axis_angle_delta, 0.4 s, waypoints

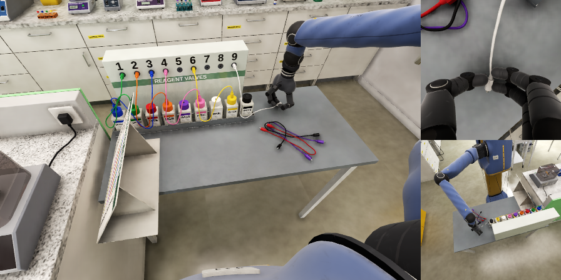R 817 -558 824, 0 1 -100, 92 39 0, 5, tips 0 -17 158, 15 9 160, -15 12 160. Base. Camera 131 -28 1507, 62 -16 -77, -25 -97 0

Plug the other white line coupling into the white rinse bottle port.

position: 0.0 0.0 0.3; rotation: 0.07 0.98 0.20 0.1; gripper: 0.0; thumb: 0.0 1.1 -0.6; index: 0.0 -0.8 -0.5; middle: 0.0 -1.1 -0.5
base: 0.0 0.0 0.0
